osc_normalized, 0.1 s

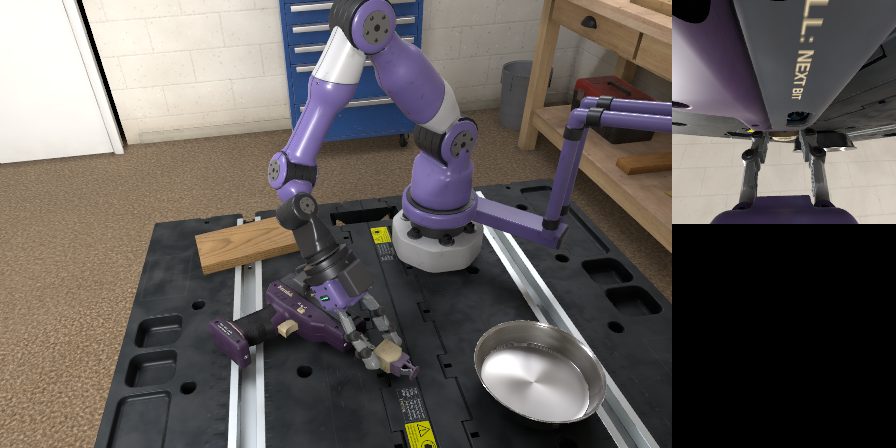R 266 61 844, 4 64 -77, -100 6 0, 33. Camera 632 296 1359, -63 -51 -59, -61 79 -5

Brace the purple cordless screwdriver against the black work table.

[0.002, 0.005, -0.002, 0.000, 0.000, 0.000, 0.44]
